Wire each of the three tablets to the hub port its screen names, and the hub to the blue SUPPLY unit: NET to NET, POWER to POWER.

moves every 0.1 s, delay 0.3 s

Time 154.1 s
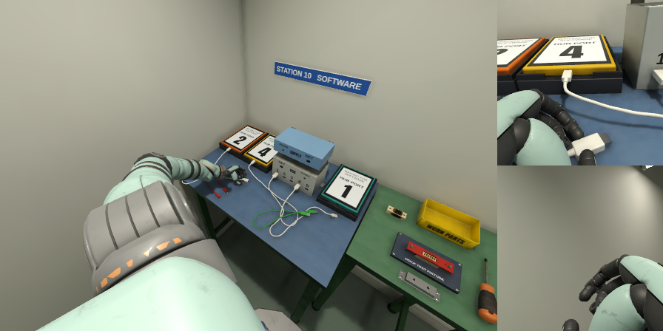C543 R627602253544553572586452483014t514521591i514558591m505536563e585603152 L491667408563575481470501404006t514475591i515449592m506463562e437586343 E555542

L500496499t502482491i503517490m500500497
L500492499
L500488499t503482490i503517489m500500497
L499485499
L499486499
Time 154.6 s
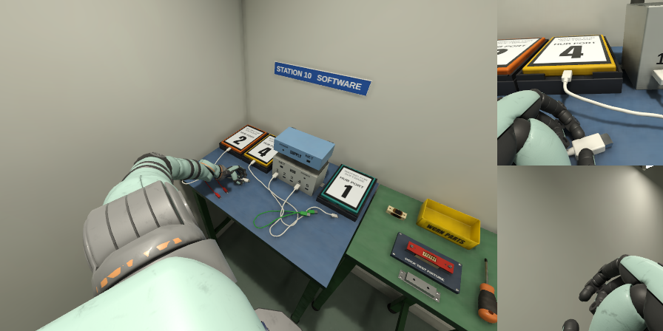C543 R627602253544553572586452483014t514521591i514558591m505536563e585603152 L491666408563575481470501404005t514474590i516450592m506463558e437585343 E555542

Lm500500498
hold
hold
L504495497500497500500m500499498
L508491495500494500500
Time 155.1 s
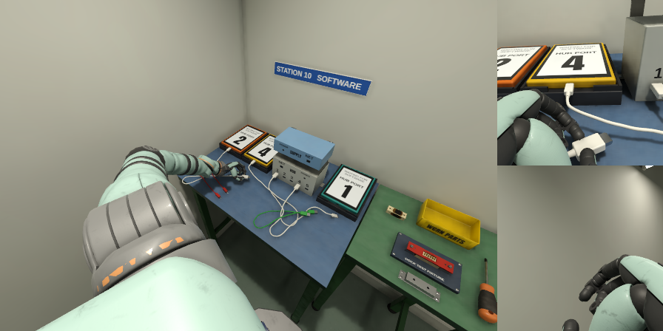C543 R627602253544553572586452483014t514521591i514558591m505536563e585603152 L491661408563575481471501404005t515474591i515450592m506463555e434581344 E555542

L510490493500491500500
L512492491501488500500
L514494490501486500500
L515494489501484500500
L516495488501483500500e493525479
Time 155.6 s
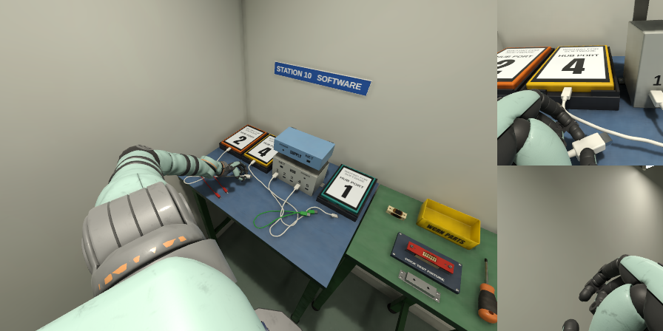C543 R627602253544553572586452483014t514521591i514558591m505536563e585603152 L494659406564575486479500402006t515474591i515450592m506462553e431580342 E555542

L516496489501483500500e500528480
L516497490501483500500e506533479
L517498490501483500500
L517498490501483501500
L517499490501483501500
